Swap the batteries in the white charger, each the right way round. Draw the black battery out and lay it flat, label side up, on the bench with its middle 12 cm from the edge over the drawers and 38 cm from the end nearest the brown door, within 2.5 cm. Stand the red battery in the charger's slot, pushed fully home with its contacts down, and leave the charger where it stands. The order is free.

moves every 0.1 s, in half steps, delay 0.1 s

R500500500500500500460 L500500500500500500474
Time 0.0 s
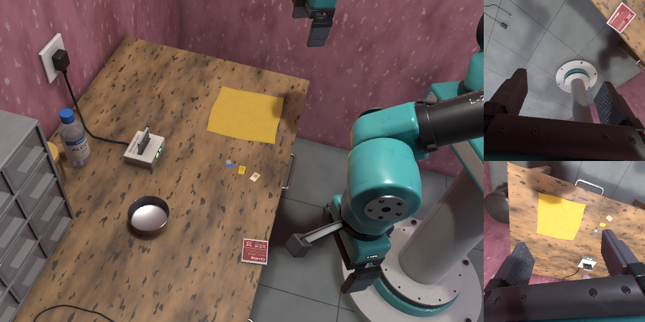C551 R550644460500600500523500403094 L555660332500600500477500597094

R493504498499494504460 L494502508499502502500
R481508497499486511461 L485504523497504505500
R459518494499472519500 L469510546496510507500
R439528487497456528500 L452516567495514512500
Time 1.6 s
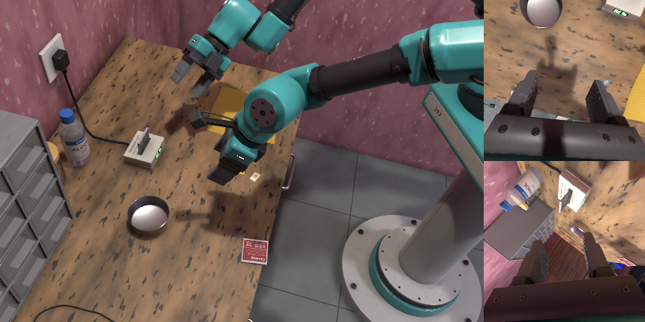C551 R481679442444560442568572509050 L503681392456590503513503599068

R401556479502454562500 L414542581507510525500
R414550482501462558500 L412544582507510525500
R436536486502474545500 L416540574509510525500
R456528491503482532500 L419540569509508527500
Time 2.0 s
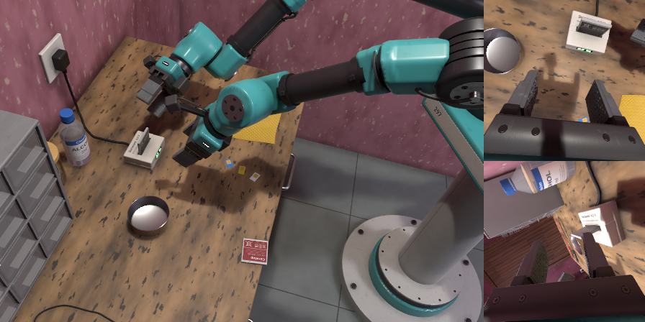C551 R461690437446537425526593527050 L485690410441580511521501598068

R476514496501490520500 L434530555506506523500
L454524537504504515500
R496500499499500502500 L470512520505502511500
L485504506
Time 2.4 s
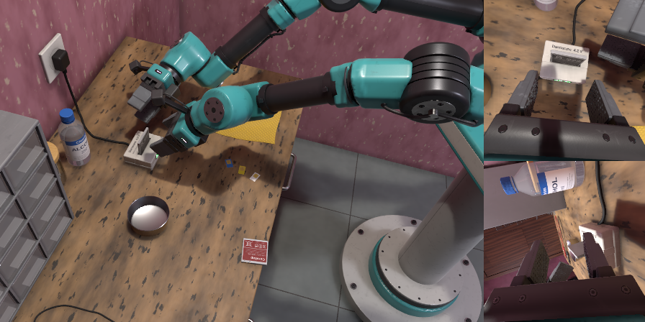C551 R457693437446532422513595529050 L473697421431571517525500597068

R500500500 L494500502501500502500
hold
L499500498
hold
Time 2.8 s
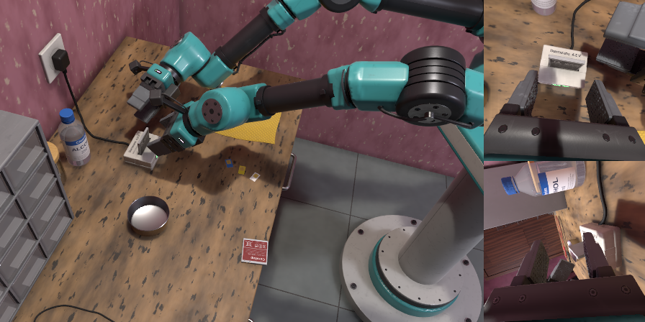C551 R457693436446531422513595529050 L472697421430570518525500597068

hold
R493506488 L492508502501500502500
R484516477 L483516505502500506500
R484524477 L475524507502500508500
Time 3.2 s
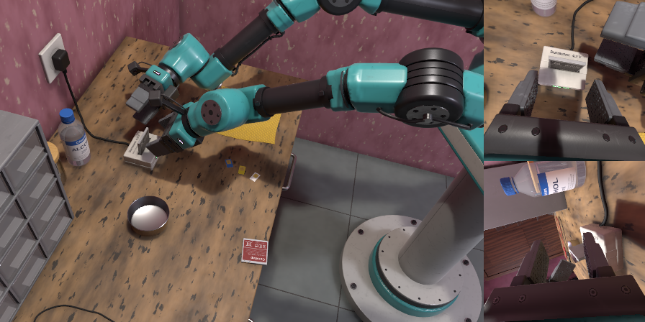C551 R455694435446531422513595529050 L471698422430569518525500597068

R490526484 L471524508502500508500
R495526489 L475522507502500508500
R497522497 L481514505
R498512501 L488508503501502502500
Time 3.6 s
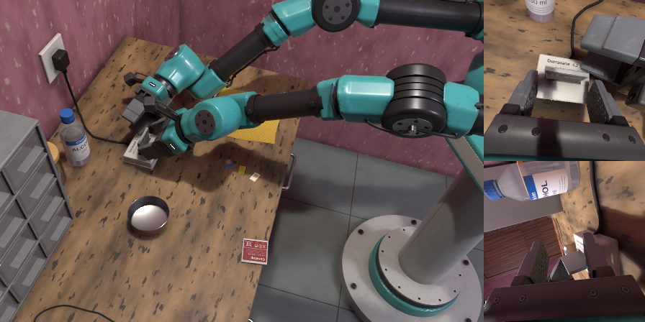C551 R453699431446531421513595528049 L465703423426564519525500597068

hold
L498500501500500500500
hold
L498500501500500500477
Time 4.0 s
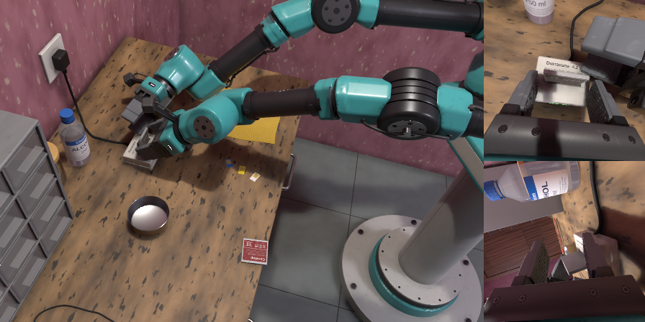C551 R453699432446530421513595528048 L464704423426564520525500597068

L498500499
L496500499
hold
hold
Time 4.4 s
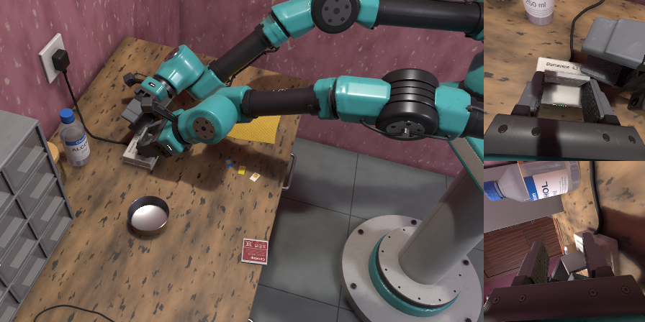C551 R453699432446530421513595528048 L464703423426564520526500597052

hold
L499492498
L499482498500500500490
L498476501
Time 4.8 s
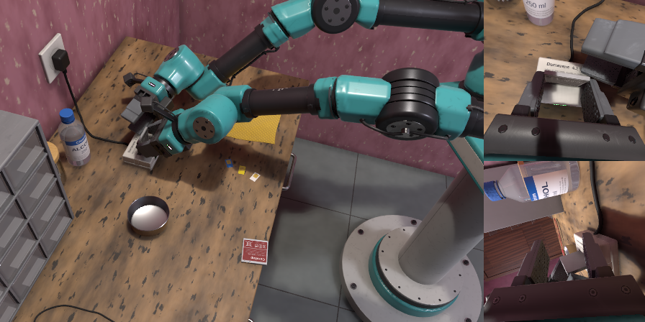C551 R453699432446530421513595528048 L464702423426564520526500597052

R502510499 L498474501
R502500499 L499464498498500501500
R502488501 L506456492493502498500
R512474513 L525464469475514490500
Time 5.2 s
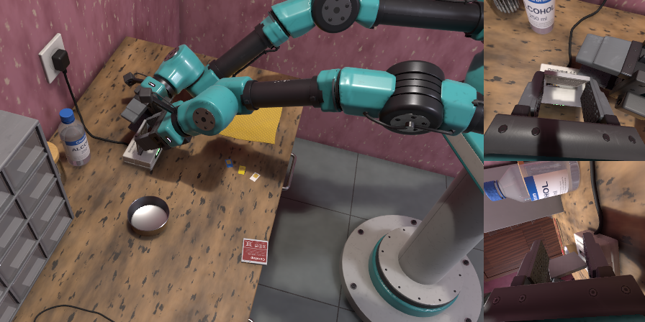C551 R453699432446531421513595528050 L464695423426564519526501597052

R520462530 L543484443454526483500
R528462544 L553496421440534479500
R535464553 L561500409433540474500
R540466556 L560502401430544471500
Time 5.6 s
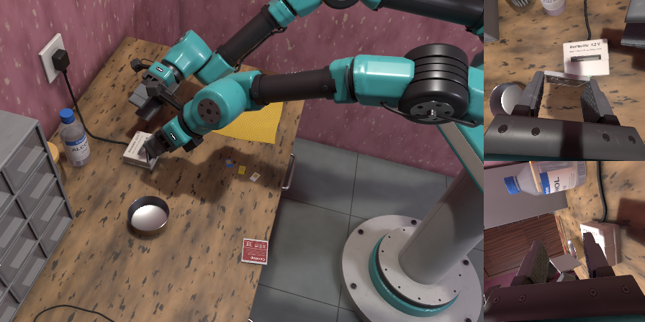C551 R458691439446531422513595528050 L473692409438578507547530583052

R537470552 L558506400432546471500
R528476542 L555512396433546468500
R520482528 L549514396435546466500
R510492514 L546518392436544461500
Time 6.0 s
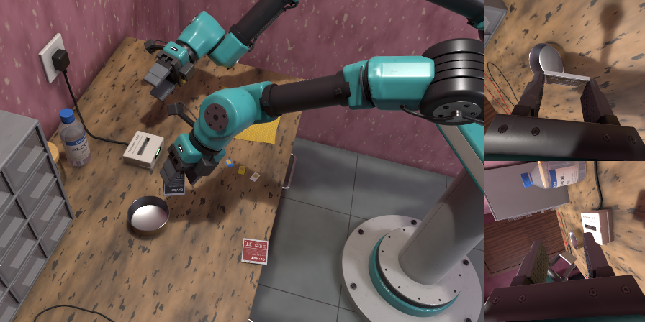C551 R465685449446531422513595528050 L486693387456588483579547540052

L543522389437544459500
L536526389439544456500
R500500500 L532530388442540455500
L525532400450532460500
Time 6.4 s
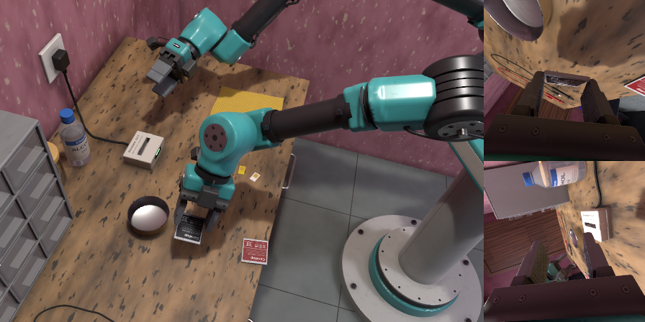C551 R466684450446531422513595529050 L495698363473585455596526492052

L517532419460526465500
L510536452475514478500
L505538480489506490500
L501524496
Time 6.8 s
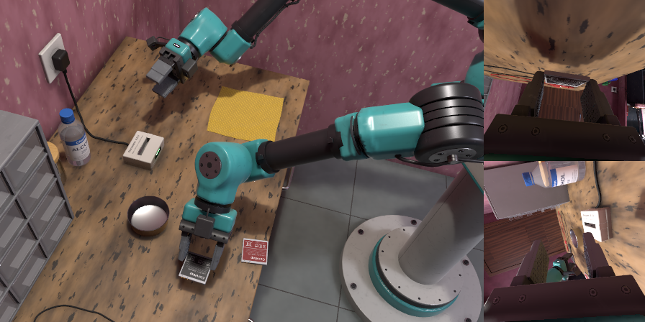C551 R466684450446531422513595529050 L499706349483577439596500473052

L500508500
hold
hold
L500506500
L502514499
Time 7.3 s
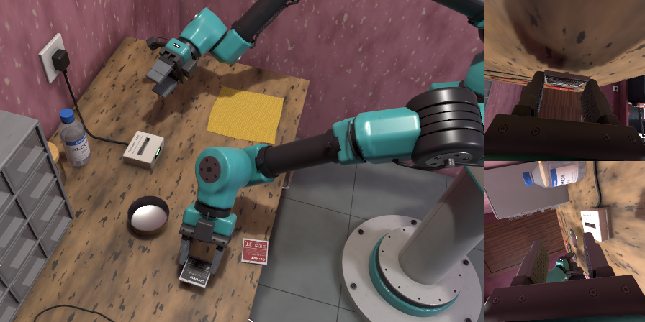C551 R466684450446531422513595529050 L499708349483577438596500473052

L502520499
L502520501
L502518501
L502516499
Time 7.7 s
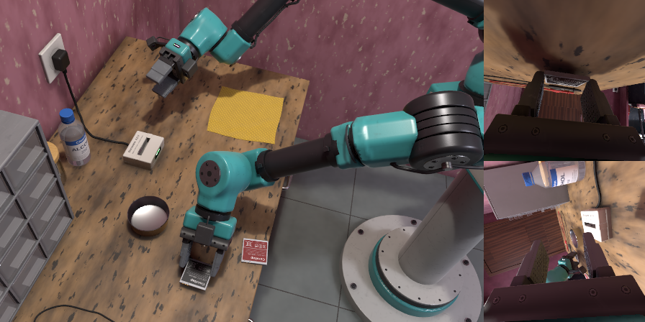C551 R466684450446531422513595529050 L499711349483577438596500473052

L500510500
L500504500
hold
hold
L500504500500500500521
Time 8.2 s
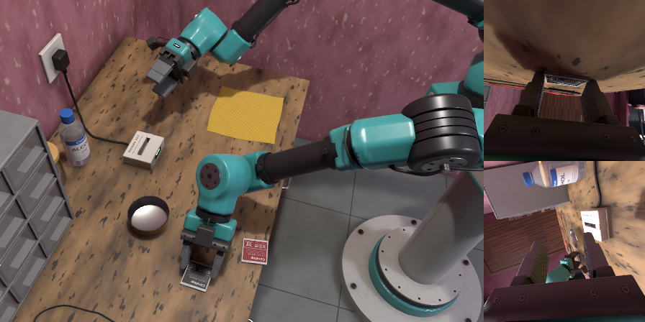C551 R466684450446531422513595529050 L499713349483577438596500473052

hold
hold
hold
hold
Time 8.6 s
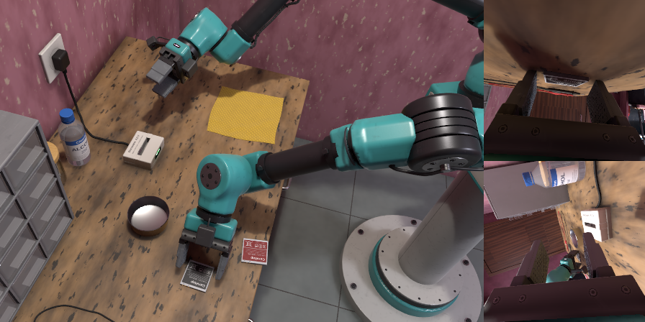C551 R466684450446531422513595529050 L499713349482577438596500472073

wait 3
L499494498
L499480498
L512464505499496498500
L534454518500494500500
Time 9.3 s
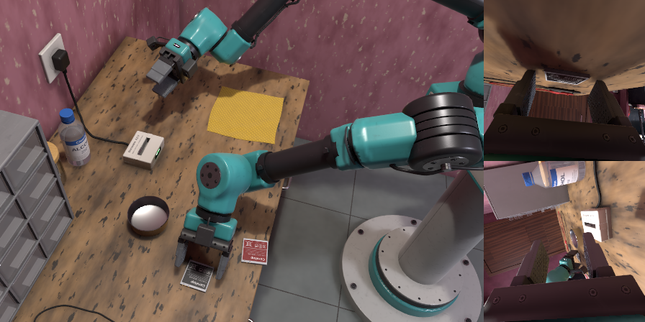C551 R466684450446531422513595529050 L499711349482577438596500472073

L558456532500490500500
L582470544502484499500
L592490550502482499500
L585504546500482500500
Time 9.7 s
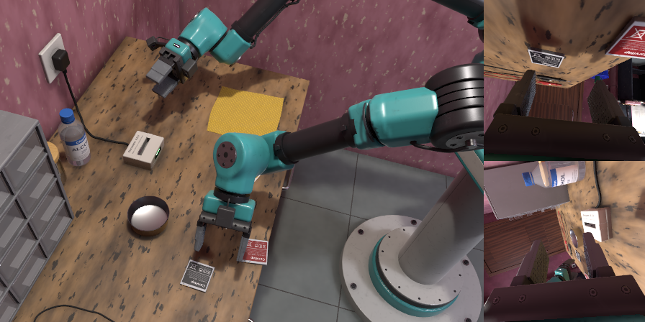C551 R466684450446531422513595529050 L511703355487577437598500480073

L570514535500484500500
L548516526500490500500
L527512516500494500500
hold
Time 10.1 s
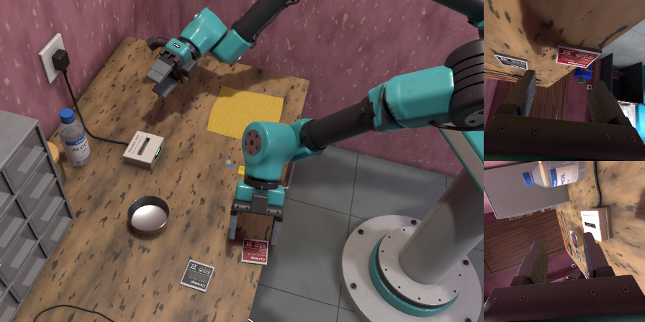C551 R466684450446531421513595529050 L526705363493577436600501490073

hold
L502500499
hold
L500500500
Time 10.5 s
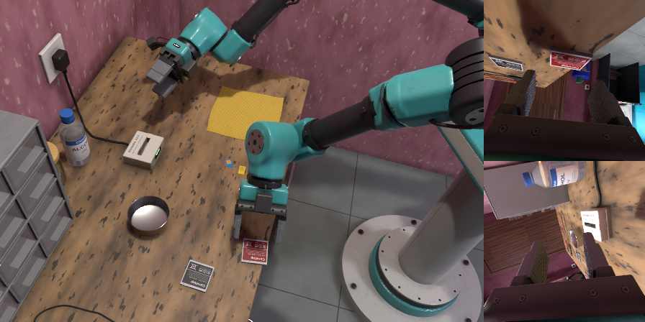C551 R466684450446531422513595529050 L528705364494577436600500492073

L500510500
L504526499
L504536499
L502536499
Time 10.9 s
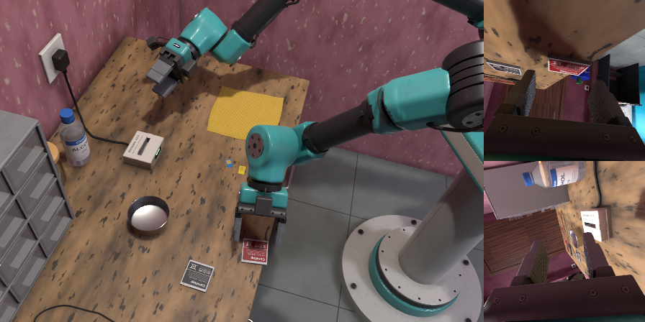C551 R466684450446531422513595529050 L528709364494577436600500492073

L502526499
hold
hold
L500502500499502498500
hold
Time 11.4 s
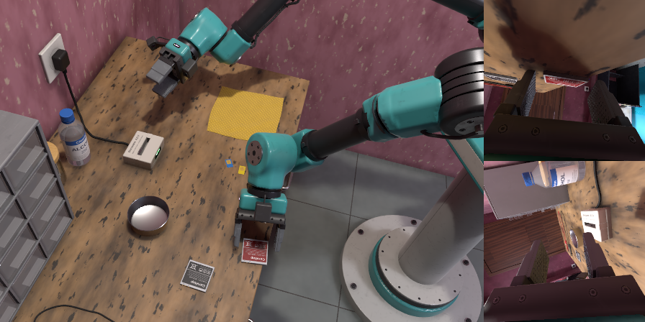C551 R466684450446531422513595529050 L528713364494577436600501492073

hold
L501502502500500500471
hold
hold
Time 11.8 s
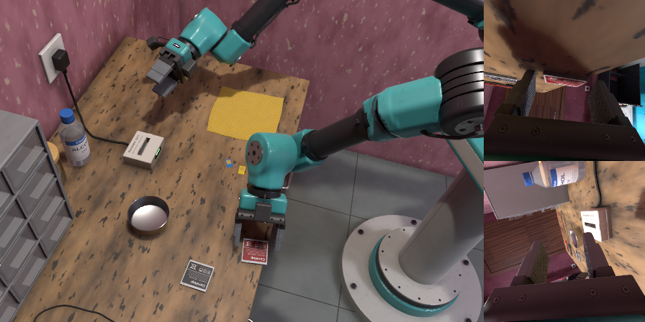C551 R466684450446531422513595529050 L528713364494576436600501491072

hold
hold
hold
hold
hold
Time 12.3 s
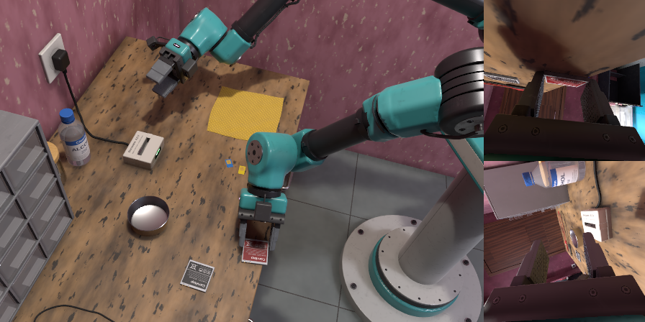C551 R466684450446531422513595529050 L528713364494576436600500491052

L500482500
L497460503501498502500
L481440515507494519500
L465436532514488538500
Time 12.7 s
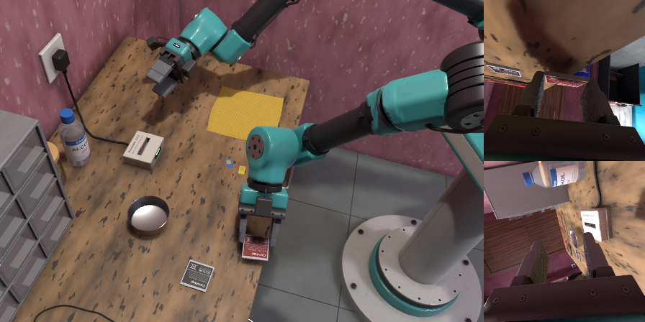C551 R466684450446531422513595529050 L527707365493577436600503492052

L448444553525482555500
L432454570535476569500
L427464576546472571500
L426470578555472566500
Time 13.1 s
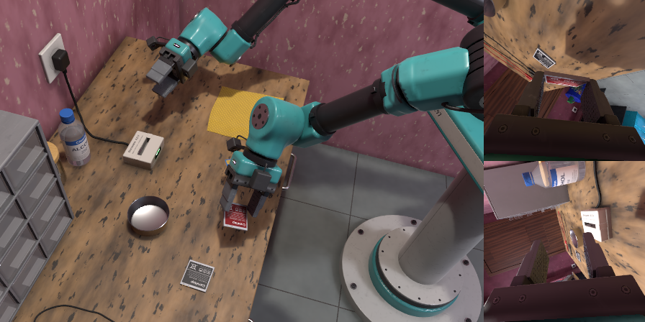C551 R466684450446531422513595529050 L515696377467580450588545513052

L428476577561472556500
L429482575563472549500
L431490574565474543500
L431494576570476535500
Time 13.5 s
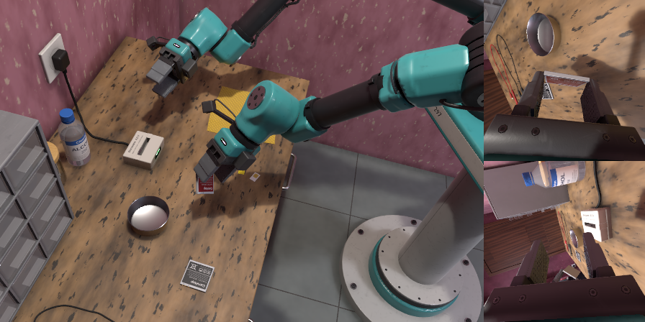C551 R466684450446531422513595529050 L499691393442578475557561555052

L435498573569476527500
L436504571570478521500
L436508571568480515500
L436514569565480510500
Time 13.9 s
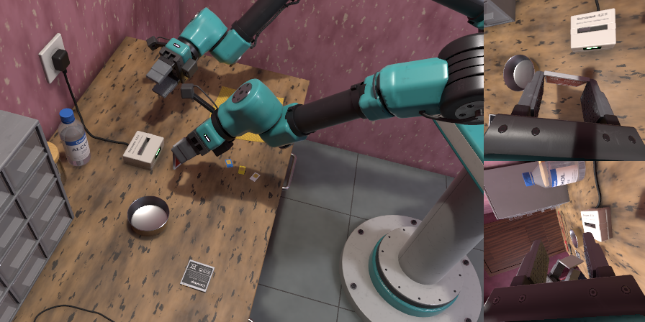C551 R466684450446531422513595529050 L485691409430571502535532588052

L439518564560482507500
L447522543538490504500
L460524519515498502500
L475514509504500501500
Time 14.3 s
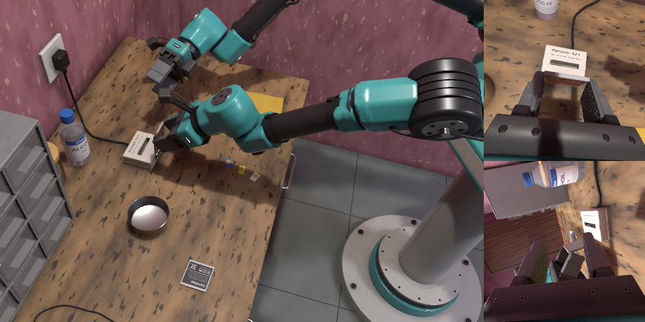C551 R466684450446531422513595529050 L473695421426565518524500597052

hold
L498500499
hold
hold
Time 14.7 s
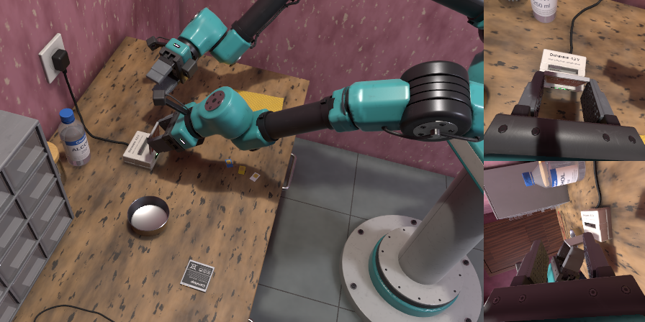C551 R466684450446531422513595529050 L471696421426565519524499597052

hold
L488498501
L480498503
L481500505498498501500
L482500501
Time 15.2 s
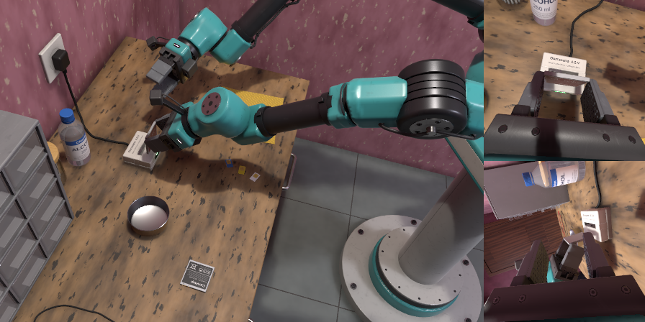C551 R466684450446531422513595529050 L469696422426564519524499597052

L485502504500500500500
L486502508
L484500509
L489506507
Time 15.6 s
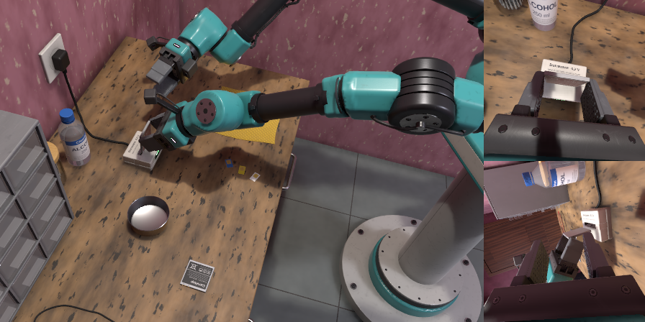C551 R466684450446531422513595529050 L466696422425564518524500597052

L495512505499502498500
L498516499
L500518500
L500520500
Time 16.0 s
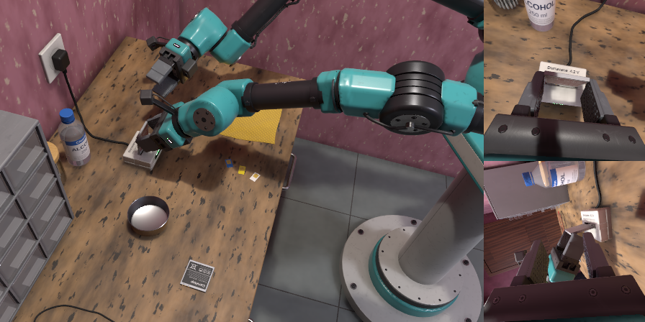C551 R466684450446531422513595529050 L464699423426564519525500597052

L500520500
L500522500
L500516500
L500512500
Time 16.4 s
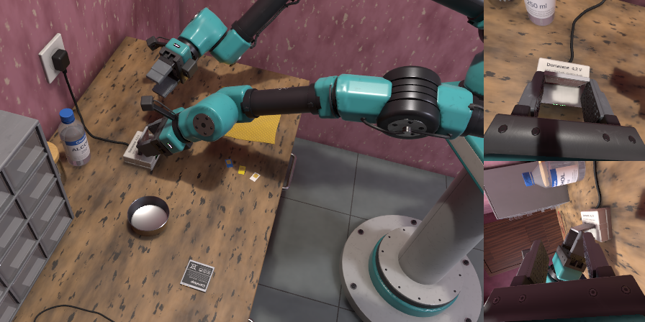C551 R466684450446531422513595529050 L464703423426564519524500597052

hold
hold
L500506500499500498522
L500502500
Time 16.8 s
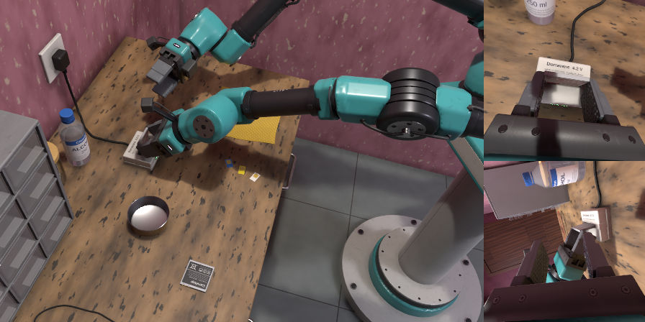C551 R466684450446531422513595529050 L464703423425564519525500597052

hold
L502496499
L514494496499500496500
L528486490497500490500
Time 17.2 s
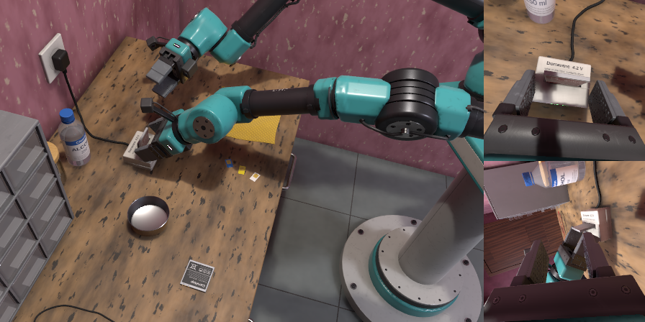C551 R466684450446531422513595529050 L464704423426565519525499597074

L552478486496500485500
L572474483494500479500
L581468478493500475500
L582470480493500475500
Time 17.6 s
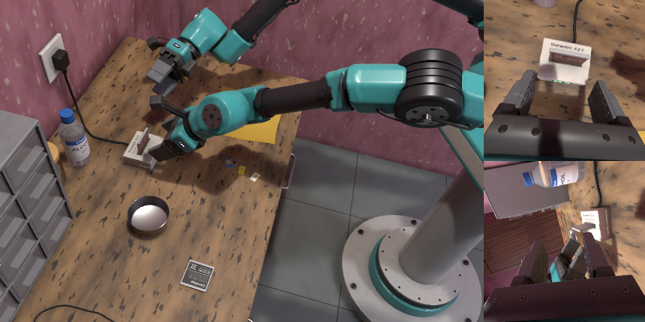C551 R466684450446531421513595529050 L475699420433573517524500597074

L568474484494500479500
L546484488496500485500
L523494494
hold
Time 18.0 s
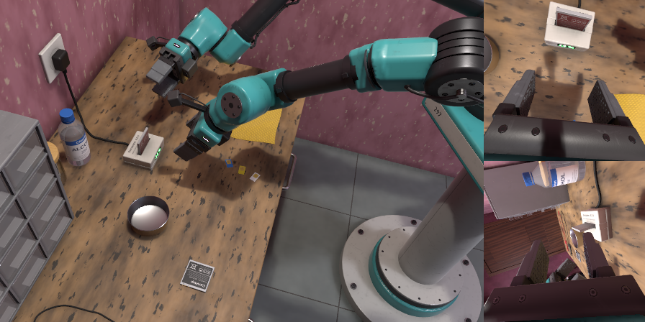C551 R466684450446531422513595529050 L488694417445582514524500597074

hold
hold
hold
hold
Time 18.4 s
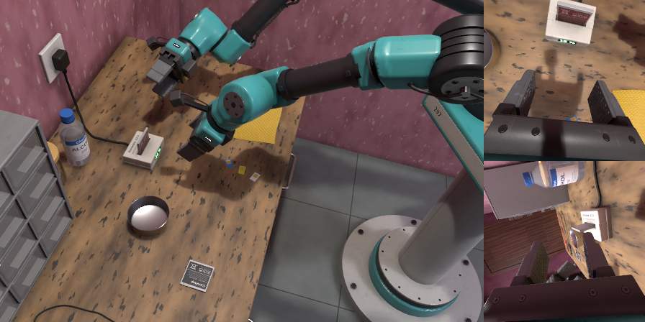C551 R466684450446531422513595529050 L489694417446583514524500597074

hold
hold
hold
hold
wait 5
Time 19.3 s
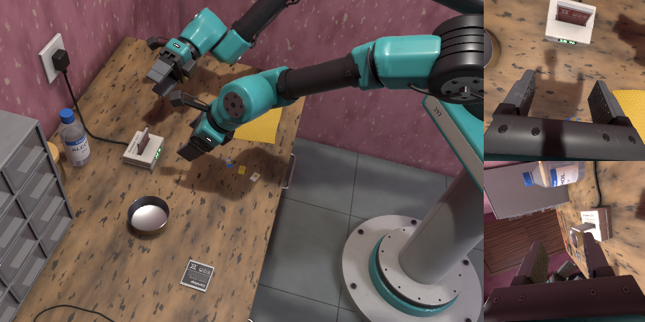C551 R466684450446531422513595529050 L489694417446583514524500597074

hold
hold
hold
hold
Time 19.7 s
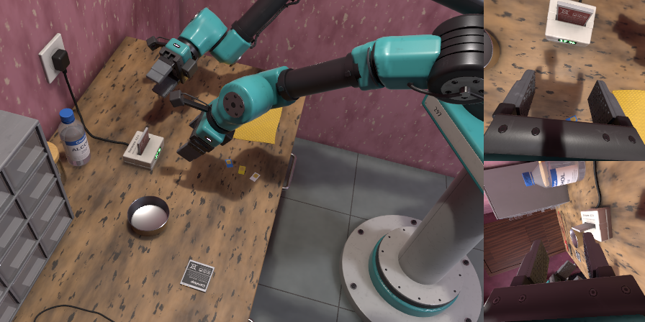C551 R466684450446531422513595529050 L489694417446583514524500597074

done
